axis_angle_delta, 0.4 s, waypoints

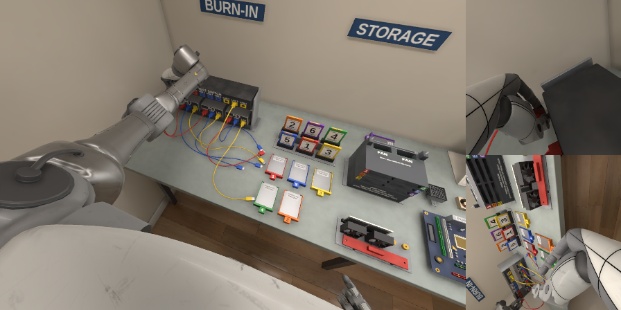R 231 -224 199, 62 71 31, 49 -4 -87, 9, tips 16 33 135, 16 68 135, 7 47 80, -11 44 71. L 762 579 158, 13 3 -99, 3 -100 -3, 0, tips 20 -57 126, 14 -84 136, 7 -49 67, -12 -47 60. Base. Head 22 55. Camera 121 28 746, 53 22 -82, 38 -93 0

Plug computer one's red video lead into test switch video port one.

right position: -0.1 0.0 0.0; rotation: -0.39 -0.91 -0.11 0.1; gripper: 0.9; thumb: 0.0 0.0 -0.1; index: 0.0 0.0 0.0; middle: 0.0 0.0 0.0; ring: 0.0 0.0 0.0
left position: -4.5 0.1 0.4; rotation: -0.74 0.35 -0.57 0.1; thumb: -0.1 -0.8 -0.5; index: 1.0 5.3 -1.8; middle: 0.0 0.0 -0.1; ring: 0.0 0.0 -0.1
base: 0.0 0.0 0.0
